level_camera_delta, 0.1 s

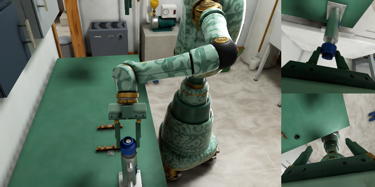R -63 353 1192, 0 100 0, 7 0 100, 110. L -35 523 435, 3 74 -67, 100 1 5, 47. Base. Camera 732, 0 61 79, 100 0 0

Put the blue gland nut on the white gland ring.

R499500500 L500506500500500500490 B500500500
